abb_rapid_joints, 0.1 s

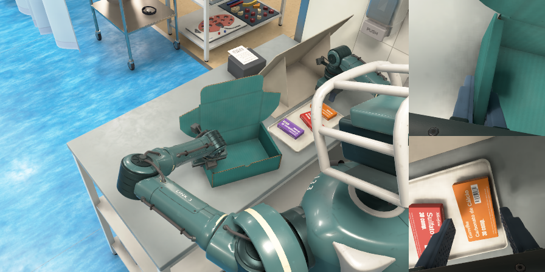R joints 66 40 -55 50 64 -92 -7, 582 -412 912, 0 0 -100, 19 -98 0, 59. L joints 91 30 -116 98 61 -55 -105, 534 113 886, 41 -5 -91, -11 -99 1, 9. Torso joints 432. Base. Camera -200 449 1888, 62 -28 -73, -42 -91 -1
T_ROB_R: MoveAbsJ [66.0,40.0,-55.0,50.4,64.0,-92.2,-6.8], vmax, fine, tool0;
T_ROB_R: g_MoveTo 59.0;
T_ROB_L: MoveAbsJ [91.2,29.9,-115.9,97.5,61.2,-55.2,-104.9], vmax, fine, tool0;
T_ROB_L: g_MoveTo 9.0;
Set_torso [431.7];
Set_base [0.0,0.0,0.0];

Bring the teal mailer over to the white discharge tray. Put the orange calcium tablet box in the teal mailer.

T_ROB_R: MoveAbsJ [64.0,38.9,-55.0,48.4,63.3,-89.2,-7.6], vmax, fine, tool0;
T_ROB_L: MoveAbsJ [91.0,30.1,-116.0,97.9,60.2,-54.9,-104.1], vmax, fine, tool0;
T_ROB_L: g_MoveTo 4.3;
Set_base [0.0,0.1,0.0];
